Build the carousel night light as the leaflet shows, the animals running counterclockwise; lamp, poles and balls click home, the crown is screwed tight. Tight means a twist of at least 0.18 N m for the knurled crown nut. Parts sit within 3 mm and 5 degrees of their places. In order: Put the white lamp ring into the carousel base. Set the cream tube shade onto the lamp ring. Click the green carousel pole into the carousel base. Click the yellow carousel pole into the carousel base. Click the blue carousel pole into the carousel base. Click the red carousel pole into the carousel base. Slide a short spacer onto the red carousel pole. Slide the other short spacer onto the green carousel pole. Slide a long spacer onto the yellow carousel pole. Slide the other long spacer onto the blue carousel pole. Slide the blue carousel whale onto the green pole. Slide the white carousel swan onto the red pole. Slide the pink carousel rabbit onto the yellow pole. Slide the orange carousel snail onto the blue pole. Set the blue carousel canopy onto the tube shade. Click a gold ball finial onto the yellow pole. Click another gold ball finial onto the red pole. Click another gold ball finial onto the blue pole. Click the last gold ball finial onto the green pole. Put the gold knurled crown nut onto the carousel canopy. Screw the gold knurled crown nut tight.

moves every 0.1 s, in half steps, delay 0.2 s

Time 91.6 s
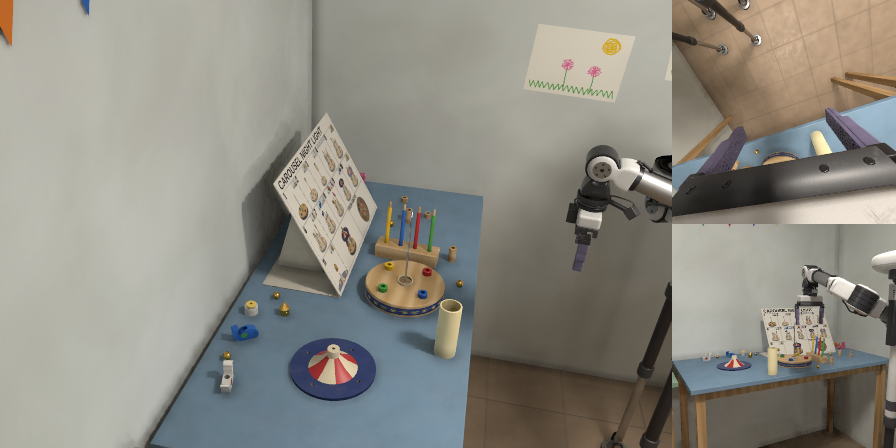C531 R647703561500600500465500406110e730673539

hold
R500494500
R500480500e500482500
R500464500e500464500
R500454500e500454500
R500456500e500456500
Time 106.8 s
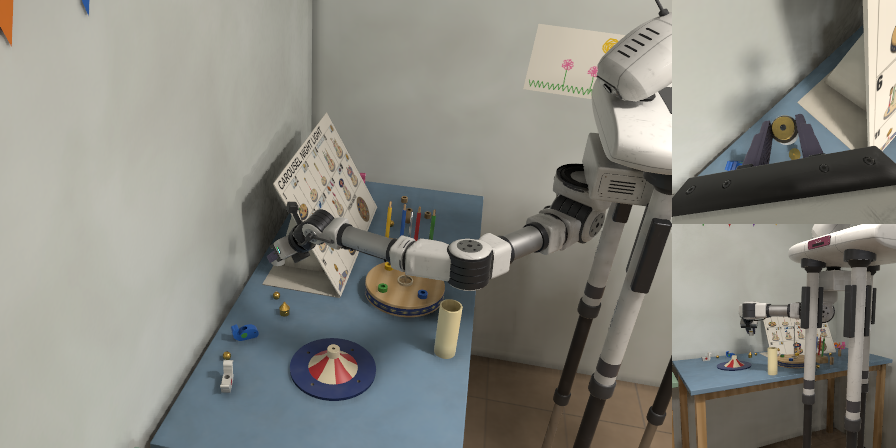C531 R470734604452571552574501567032e576688529

R557412519500520500500
R560424519501520499500
R573440521501524499500
R585454526500528500500
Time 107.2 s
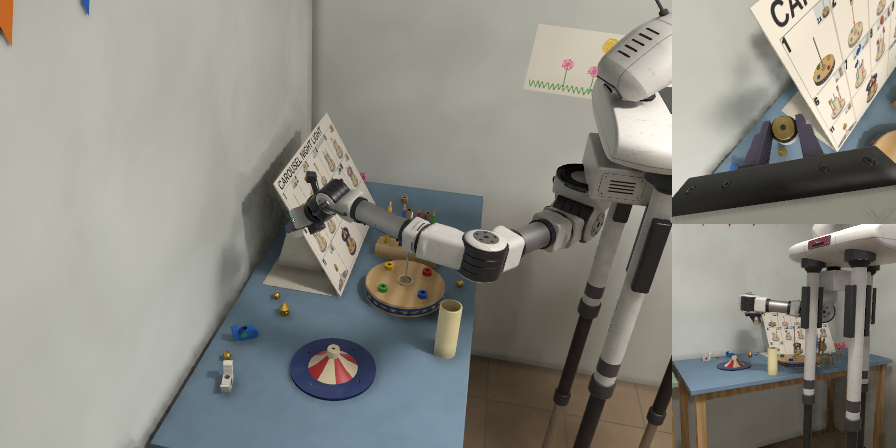C531 R482714608459571558582501557032e581679524

R596470529500532500500
R606486531501534499500
R612496531501536499500
R613498533500536500500
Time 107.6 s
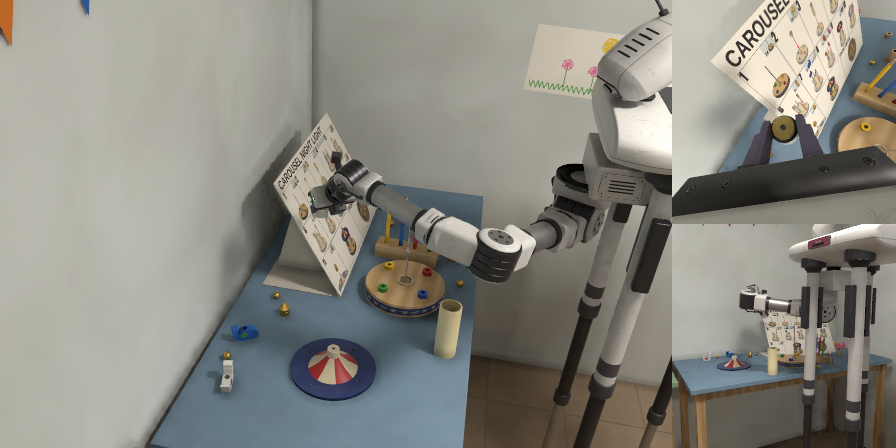C531 R500704613471571565592501540032e585677519

R613498533500536500500
R614500532501536499500
R613500530500536497500
R610500530501536499500
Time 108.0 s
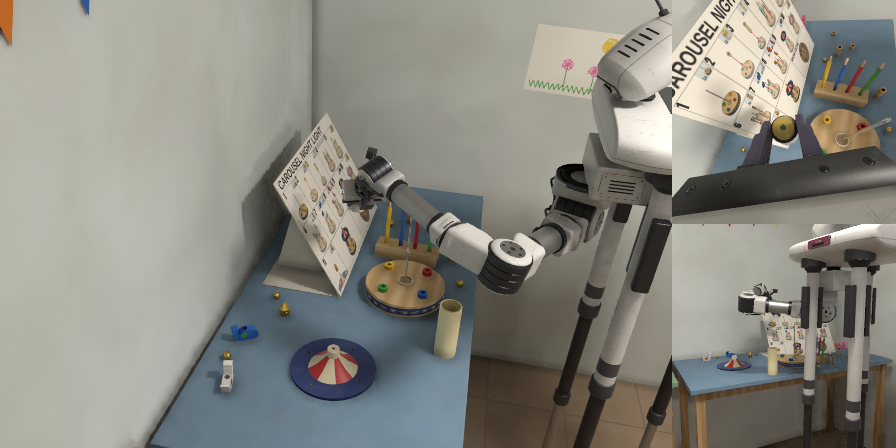C531 R524704620488571570599501516032e590680514

R602500527500534500500
R589500525500528500500
R571500519501522499500e500504500
R553500514501518499500
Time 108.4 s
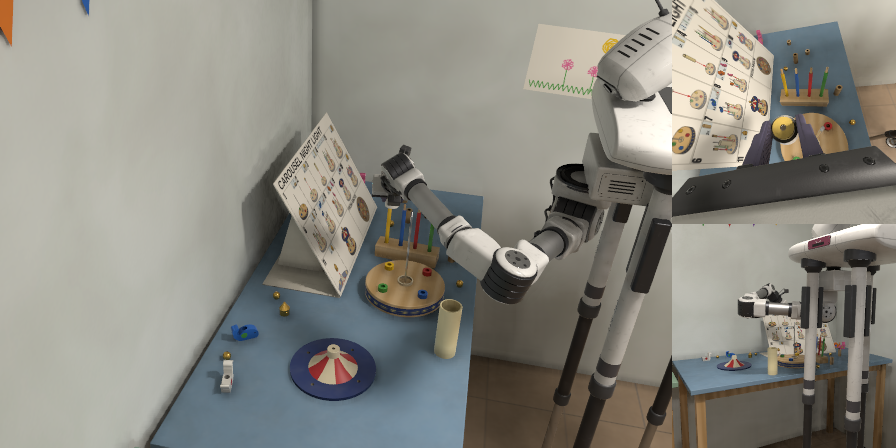C531 R544704626504571571600501494032e592684512

R531498507
R515498505500506500500
R506500500
hold
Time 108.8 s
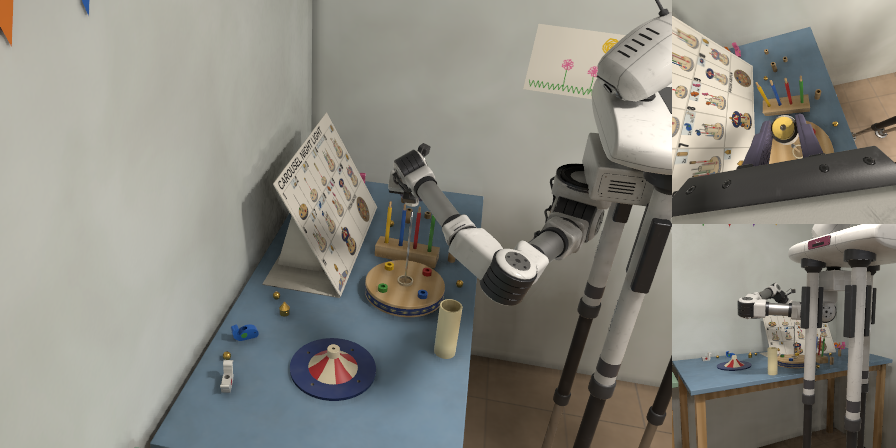C531 R558704629515571569598500478032e592684512

R500500500
hold
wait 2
R499500496
R498502491
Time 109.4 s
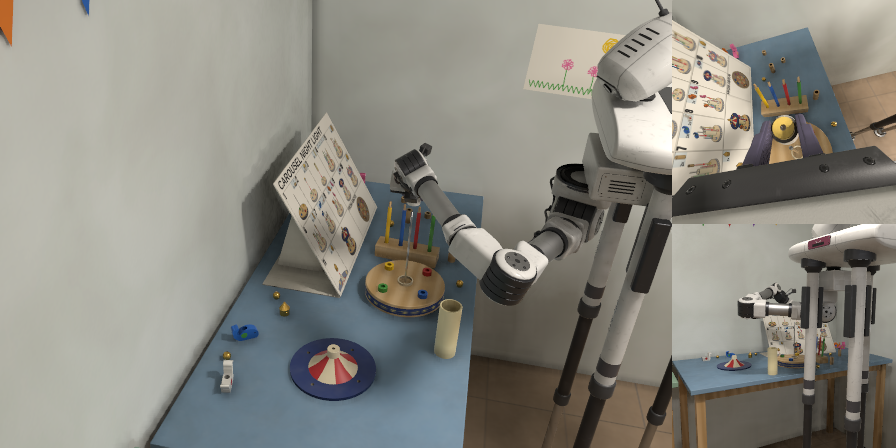C531 R559704630516571569597500477032e592685512

R495504483
R494506476497498500500
R495508480
R498510489
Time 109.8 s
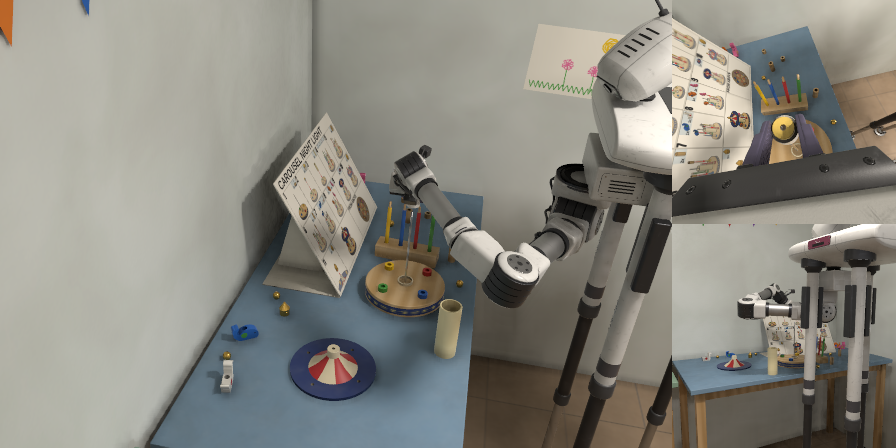C531 R559704627516571569597500477032e593685512

R497512494
R500514497
R500514500
R500512500
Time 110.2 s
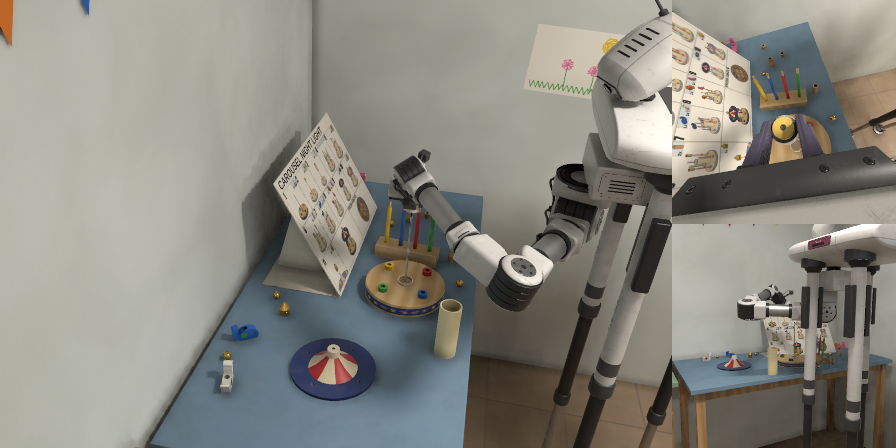C531 R558706625515571568598500478032e595686510

R500510500
R500510500
R500508500
R500506500
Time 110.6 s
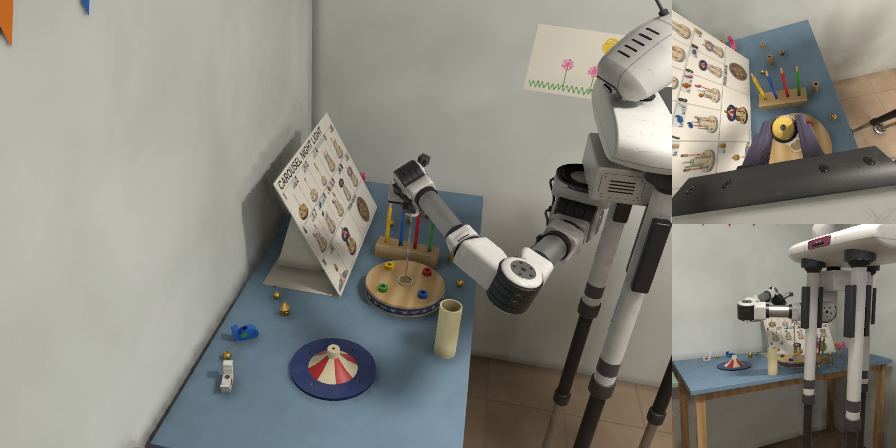C531 R558709625515571568598500478032e595688510

hold
hold
hold
R500504500
R500510500
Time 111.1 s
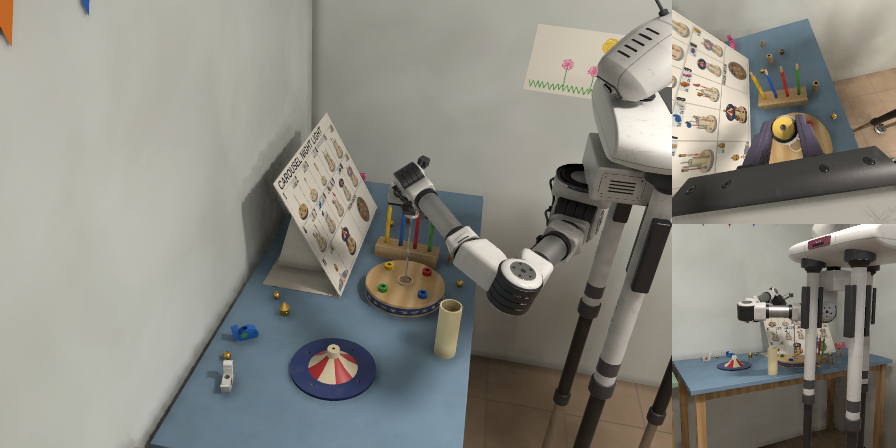C531 R558710625515571568598500478032e595689510

R500528500
R499546499
R499558499
R500566500
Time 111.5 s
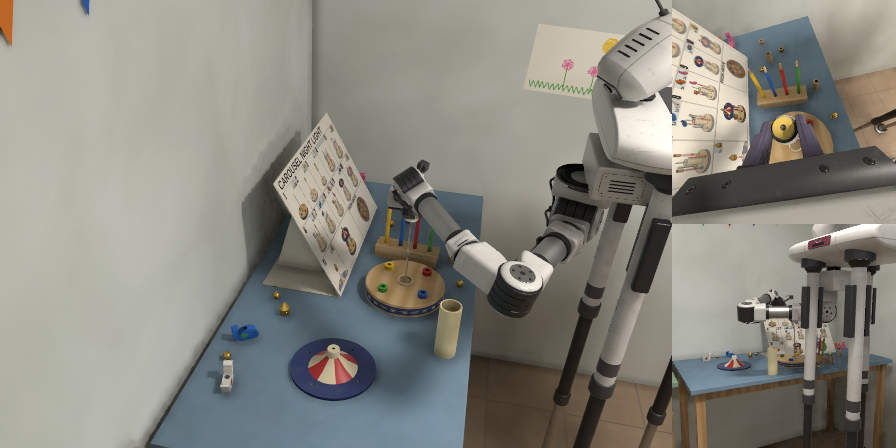C531 R558714625515571568598500478032e595690510

R500570500
R499570499
R499572499
R499574499
